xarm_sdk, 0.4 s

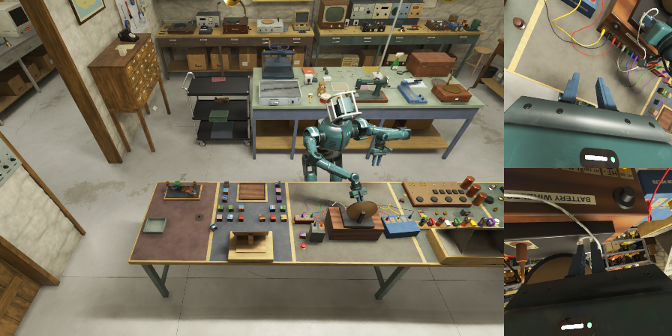R 650 -66 998, 75 9 -66, -12 99 -1, 11. L 409 147 1123, 41 -18 -89, 0 -98 20, 31. Base. Camera 1552 -1057 2500, -69 16 -71, 25 97 -2
right.set_servo_cartesian([650.0, -65.7, 998.3, -179.4, 48.8, -172.5])
right.set_gripper_position(89)
left.set_servo_cartesian([408.6, 146.7, 1123.4, 167.7, -23.6, 4.9])
left.set_gripper_position(239)
base.move(0.0, 0.0, 0.0)

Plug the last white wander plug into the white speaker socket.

right.set_servo_cartesian([649.1, -65.0, 999.3, -179.4, 48.4, -172.6])
right.set_gripper_position(174)
left.set_servo_cartesian([408.5, 146.6, 1123.9, 167.7, -23.8, 4.7])
base.move(-0.2, 0.0, 0.0)
